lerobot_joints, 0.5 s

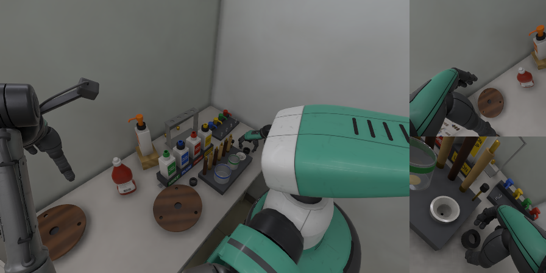R joints 116 118 -125 130 69 -43 2, 365 -388 31, 0 0 -100, 97 25 0, 53, tips 15 13 124, 23 80 125, 6 81 125, -10 40 66, -21 39 59. L joints 109 59 -41 91 75 -114 23, 481 352 472, 0 -1 -100, -100 0 0, 96, tips 15 12 123, 21 -106 124, 4 -106 125, -13 -107 122, -28 -104 102. Torso joints 209. Base. Camera 97 348 800, 45 -57 -69, -74 -67 7
{"right_j1.pos": 116.0, "right_j2.pos": 117.8, "right_j3.pos": -125.0, "right_j4.pos": 129.8, "right_j5.pos": 69.4, "right_j6.pos": -42.7, "right_j7.pos": 2.1, "right_grip.pos": 55, "right_thumb_x.pos": 15.2, "right_thumb_y.pos": 12.7, "right_thumb_z.pos": 124.2, "right_index_x.pos": 23.4, "right_index_y.pos": 80.4, "right_index_z.pos": 125.2, "right_middle_x.pos": 6.2, "right_middle_y.pos": 80.9, "right_middle_z.pos": 125.3, "right_ring_x.pos": -9.5, "right_ring_y.pos": 39.7, "right_ring_z.pos": 65.8, "right_little_x.pos": -21.5, "right_little_y.pos": 38.6, "right_little_z.pos": 59.2, "left_j1.pos": 108.5, "left_j2.pos": 58.8, "left_j3.pos": -41.2, "left_j4.pos": 91.1, "left_j5.pos": 75.4, "left_j6.pos": -113.7, "left_j7.pos": 23.4, "left_grip.pos": 100, "left_thumb_x.pos": 15.0, "left_thumb_y.pos": 12.0, "left_thumb_z.pos": 123.1, "left_index_x.pos": 21.1, "left_index_y.pos": -105.7, "left_index_z.pos": 124.2, "left_middle_x.pos": 4.0, "left_middle_y.pos": -106.2, "left_middle_z.pos": 125.3, "left_ring_x.pos": -12.5, "left_ring_y.pos": -106.9, "left_ring_z.pos": 121.5, "left_little_x.pos": -28.1, "left_little_y.pos": -104.4, "left_little_z.pos": 102.2, "t1.pos": 209.0, "forward.pos": 0.0, "left.pos": 0.0, "turn_left.pos": 0.0}

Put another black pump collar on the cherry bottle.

{"right_j1.pos": 111.8, "right_j2.pos": 115.6, "right_j3.pos": -125.0, "right_j4.pos": 128.6, "right_j5.pos": 67.8, "right_j6.pos": -38.1, "right_j7.pos": 4.0, "right_grip.pos": 55, "right_thumb_x.pos": 15.7, "right_thumb_y.pos": 12.1, "right_thumb_z.pos": 124.3, "right_index_x.pos": 23.4, "right_index_y.pos": 80.3, "right_index_z.pos": 125.1, "right_middle_x.pos": 6.2, "right_middle_y.pos": 81.0, "right_middle_z.pos": 125.2, "right_ring_x.pos": -9.5, "right_ring_y.pos": 39.7, "right_ring_z.pos": 66.0, "right_little_x.pos": -21.2, "right_little_y.pos": 38.5, "right_little_z.pos": 58.8, "left_j1.pos": 108.6, "left_j2.pos": 58.7, "left_j3.pos": -41.2, "left_j4.pos": 91.0, "left_j5.pos": 75.4, "left_j6.pos": -113.8, "left_j7.pos": 23.4, "left_grip.pos": 100, "left_thumb_x.pos": 15.0, "left_thumb_y.pos": 12.0, "left_thumb_z.pos": 123.1, "left_index_x.pos": 21.1, "left_index_y.pos": -105.7, "left_index_z.pos": 124.2, "left_middle_x.pos": 4.0, "left_middle_y.pos": -106.2, "left_middle_z.pos": 125.3, "left_ring_x.pos": -12.5, "left_ring_y.pos": -106.9, "left_ring_z.pos": 121.5, "left_little_x.pos": -28.1, "left_little_y.pos": -104.4, "left_little_z.pos": 102.2, "t1.pos": 208.6, "forward.pos": -0.1, "left.pos": 0.0, "turn_left.pos": 0.0}
